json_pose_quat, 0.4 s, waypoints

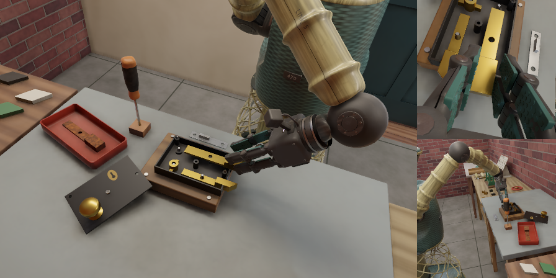R 696 30 85, 11 -70 -71, -99 -15 -1, 25. Camera 1107 143 540, -65 -30 -70, -49 87 8
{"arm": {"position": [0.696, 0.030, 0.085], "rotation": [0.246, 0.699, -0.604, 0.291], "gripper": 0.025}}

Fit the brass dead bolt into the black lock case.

{"arm": {"position": [0.695, 0.030, 0.075], "rotation": [0.247, 0.701, -0.605, 0.285], "gripper": 0.000}}
